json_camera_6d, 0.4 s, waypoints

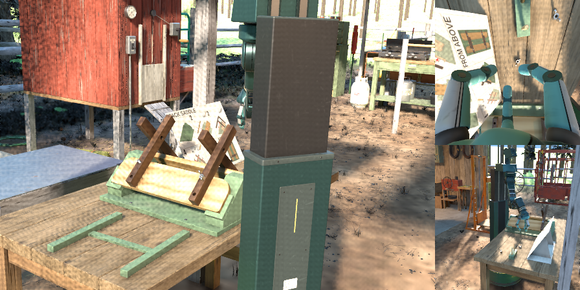R 126 -89 2215, -5 95 31, 38 31 -87, 46, tips 0 -31 153, 27 16 152, -26 15 152. Base. Camera 641, 4 -97 -25
{"arm": {"position": [0.126, -0.089, 2.215], "rotation": [0.922, -0.071, 0.381, 0.384, 0.306, -0.871], "gripper": 0.046, "thumb": [0.000, -0.031, 0.153], "index": [0.027, 0.016, 0.152], "middle": [-0.026, 0.015, 0.152]}, "base": [0.000, 0.000, 0.000]}

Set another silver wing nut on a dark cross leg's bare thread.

{"arm": {"position": [0.124, 0.080, 2.205], "rotation": [0.902, -0.069, 0.426, 0.429, 0.236, -0.872], "gripper": 0.046, "thumb": [0.000, -0.031, 0.153], "index": [0.028, 0.016, 0.153], "middle": [-0.026, 0.015, 0.152]}, "base": [0.000, 0.000, 0.000]}
